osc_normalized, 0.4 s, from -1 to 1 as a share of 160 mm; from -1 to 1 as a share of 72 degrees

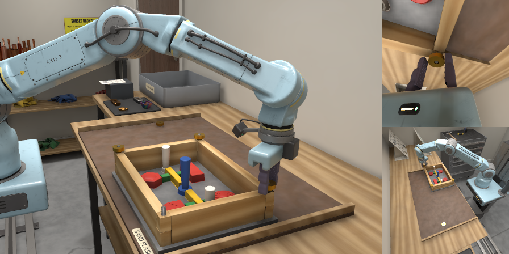R 599 -418 100, 0 0 -100, 86 51 0, 37. Base. Camera 161 -979 445, 39 86 -32, 91 -41 1

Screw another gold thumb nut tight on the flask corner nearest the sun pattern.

[-0.071, 0.046, -0.002, -0.002, -0.007, 0.672, -0.01, 0.000, 0.000, 0.000]
